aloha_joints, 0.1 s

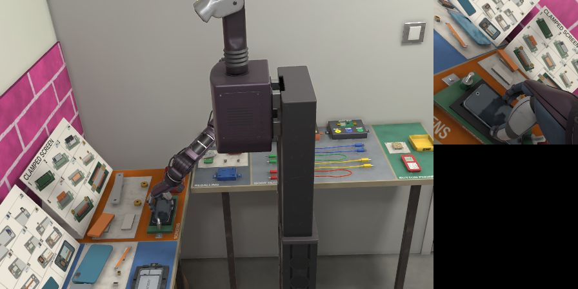R joints 6 42 -56 112 -7 -61 68, 355 -134 30, 0 0 -100, 100 2 0, 51, tips 12 8 105, 20 71 105, 5 71 105, -8 34 55, -18 33 50. Torso joints 836. Base. Camera 0 1174 1072, 9 -85 -51, -100 -6 -8
[0.098, 0.735, -0.982, 1.953, -0.129, -1.063, 1.191, 0.63, 0.012, 0.008, 0.105, 0.020, 0.071, 0.105, 0.005, 0.071, 0.105, -0.008, 0.034, 0.055, -0.018, 0.033, 0.050, 0.836, 0.000, 0.000, 0.000]

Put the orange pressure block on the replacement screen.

[0.092, 0.742, -0.981, 1.957, -0.133, -1.059, 1.194, 0.64, 0.013, 0.008, 0.105, 0.020, 0.071, 0.105, 0.005, 0.072, 0.106, -0.008, 0.034, 0.055, -0.018, 0.033, 0.049, 0.836, 0.000, 0.000, 0.000]
